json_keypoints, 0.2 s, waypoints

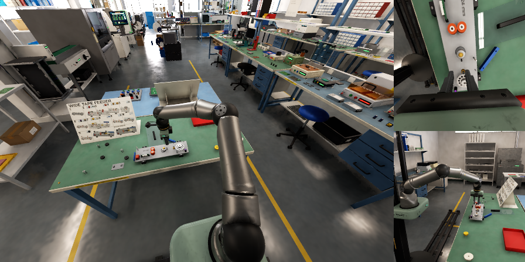R 610 198 924, 0 0 -100, 100 -6 0, 27. Base. Camera 13 132 1565, 70 -16 -70, -22 -98 0
{"arm": {"points": [610.0, 197.9, 1044.0, 586.5, 199.6, 924.0, 633.4, 196.9, 924.0]}, "base": [0.0, 0.0, 0.000]}

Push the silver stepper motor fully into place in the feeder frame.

{"arm": {"points": [618.9, 228.7, 1042.0, 595.3, 229.2, 922.0, 642.3, 229.0, 922.0]}, "base": [0.0, 0.7, 0.000]}
